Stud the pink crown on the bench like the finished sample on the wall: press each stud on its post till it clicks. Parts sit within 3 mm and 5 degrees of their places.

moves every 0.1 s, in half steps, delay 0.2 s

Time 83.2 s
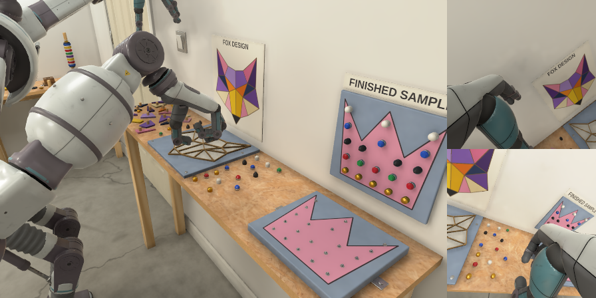C527 R486590419500600500598500519015t524531633i526579635m508554593e398585330 L442528541518598512413521456119t522514652i530370654m506370654e361497627

R511542516500510500500t501499499i501497499 L473448533506500492500
R511540518500510498500t502507497i502490496m500500497 L473448531506498492500
R511540518500510498500t500499500i500501500m501500500 L475454529506498494500
R511540516500510500500t500502501m500500501 L479458527506500494500
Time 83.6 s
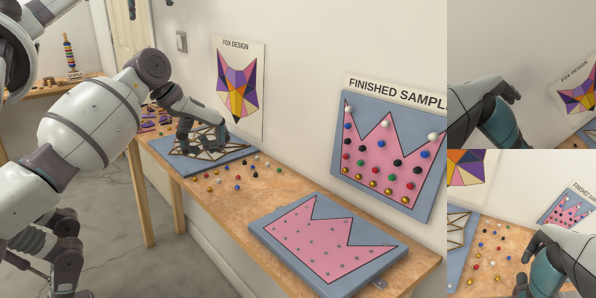C527 R489599423500600500599500512008t524536632i527574634m508554592e400584330 L436516548524596516415529457119t522514652i530370654m506370654e351494631

R511538516500510500500t499501502e516486499 L481464523504500496500
R511536518500510500500 L485470519504500496500
R511532516500510500500 L489474517e474492505
R511528516500510500500 L492482510502500498500
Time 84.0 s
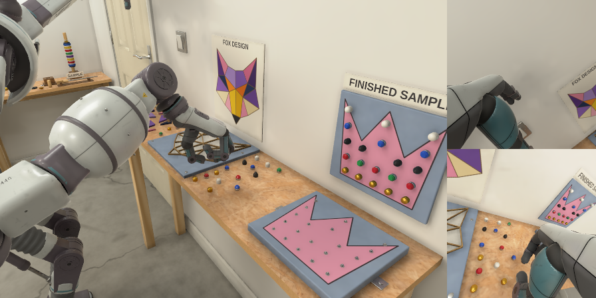C527 R491608427500600500600500504007t524538633i526578635m508554593e404581330 L432507553528594519416534458119t522514652i530370654m506370654e344493633

R509526516500510498500 L494490506
R511524516500510498500 L498496504
R511520516500510500500
R509514514500508500500
